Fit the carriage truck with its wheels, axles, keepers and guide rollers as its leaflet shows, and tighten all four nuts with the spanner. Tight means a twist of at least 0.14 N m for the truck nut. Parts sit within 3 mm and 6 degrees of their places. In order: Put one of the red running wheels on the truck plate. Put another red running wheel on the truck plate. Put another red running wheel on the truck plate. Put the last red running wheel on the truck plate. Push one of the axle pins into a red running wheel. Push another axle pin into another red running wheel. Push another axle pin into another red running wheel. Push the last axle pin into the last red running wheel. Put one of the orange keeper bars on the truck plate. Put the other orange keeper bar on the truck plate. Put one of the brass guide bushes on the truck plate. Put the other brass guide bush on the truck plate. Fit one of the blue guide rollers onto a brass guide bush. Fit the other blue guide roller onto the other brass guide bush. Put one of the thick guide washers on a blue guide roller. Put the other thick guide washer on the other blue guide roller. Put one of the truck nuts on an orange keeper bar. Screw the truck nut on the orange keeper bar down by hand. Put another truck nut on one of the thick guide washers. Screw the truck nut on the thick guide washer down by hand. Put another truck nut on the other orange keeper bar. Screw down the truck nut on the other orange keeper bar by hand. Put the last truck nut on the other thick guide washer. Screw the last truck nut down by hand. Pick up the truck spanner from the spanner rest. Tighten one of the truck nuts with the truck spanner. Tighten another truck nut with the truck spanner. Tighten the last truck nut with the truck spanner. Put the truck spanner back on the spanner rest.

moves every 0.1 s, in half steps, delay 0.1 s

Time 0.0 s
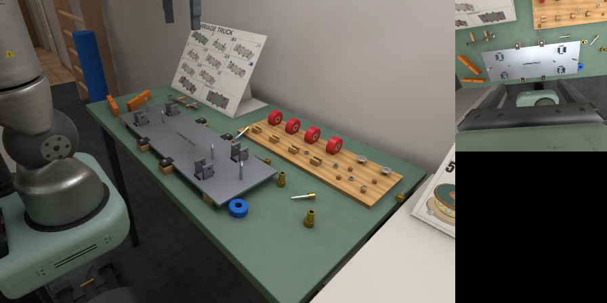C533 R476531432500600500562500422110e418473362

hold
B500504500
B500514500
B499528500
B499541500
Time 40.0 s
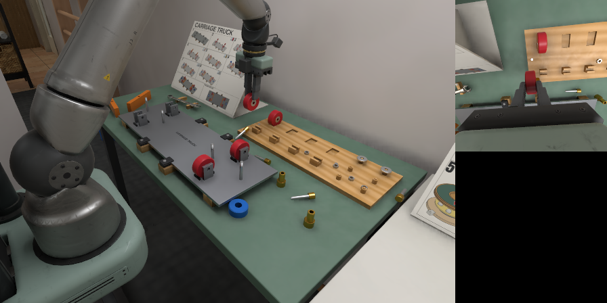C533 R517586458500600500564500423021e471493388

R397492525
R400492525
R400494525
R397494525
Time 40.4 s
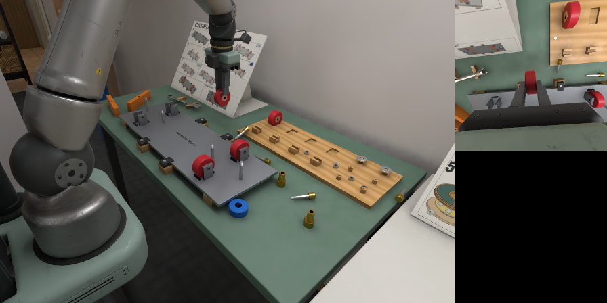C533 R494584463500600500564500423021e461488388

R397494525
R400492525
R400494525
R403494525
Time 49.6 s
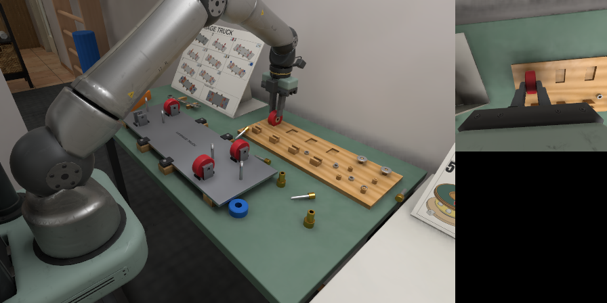C533 R544603463500600500564500423021e490513397

hold
R500488500
R497478500
R490472499
R476472499
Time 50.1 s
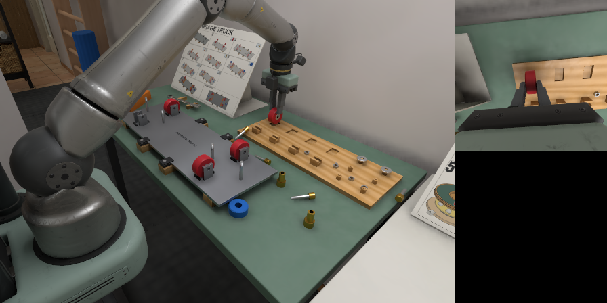C533 R543600463500600500564500423021e489511397

R449474498
R424480495
R407482492
R401482492
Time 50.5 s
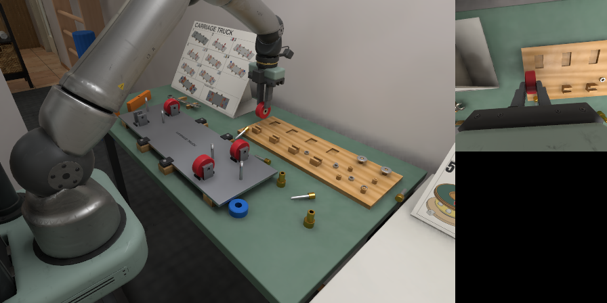C533 R528595462500600500564500423021e479501393

R399482491
R399484491
R398484493
R400482494
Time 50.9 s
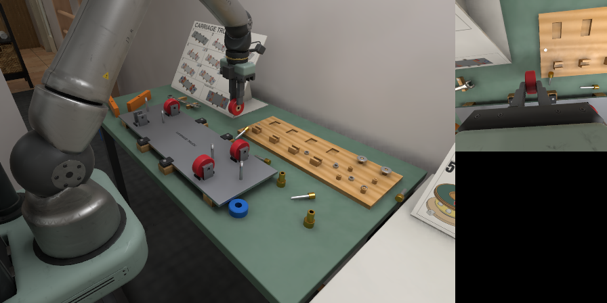C533 R505591460500600500564500423021e467491388

R400482494
R398482493
R398484493
R399484491
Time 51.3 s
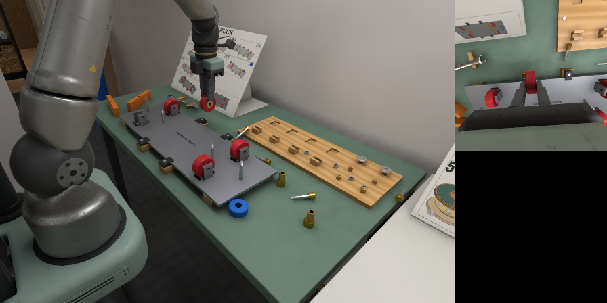C533 R482587458500600500564500423021e456485383

R399484491
R398484493
R398486493
R400488494
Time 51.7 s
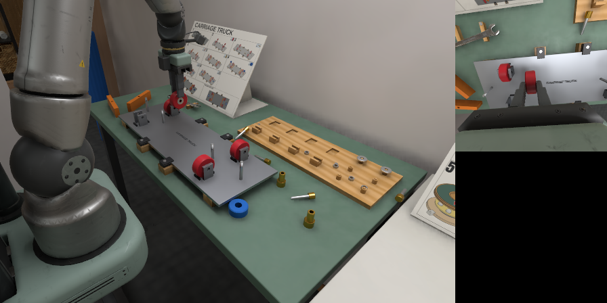C533 R459584456500600500564500423021e446480378

R400488494
R404492492
R418500492
R438506495
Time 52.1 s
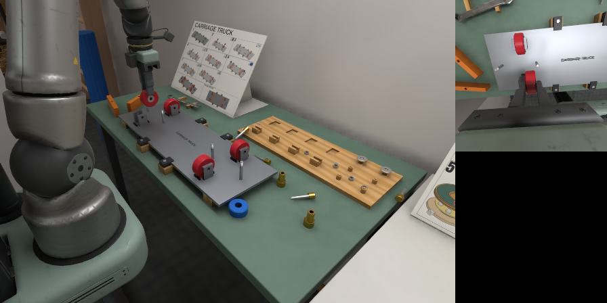C533 R439583454500600500564500423021e440479376

R463516498
R484522499
R496516501
hold
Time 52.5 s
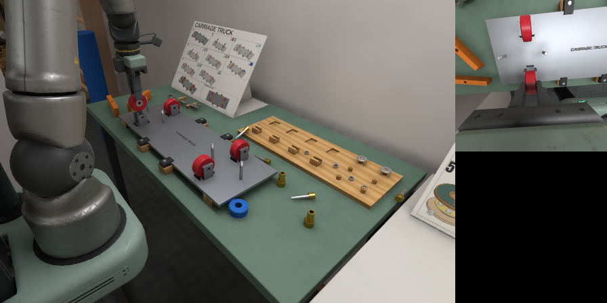C533 R433586454500600500564500423021e439479378

hold
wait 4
R500504500
R500508500
R500514500
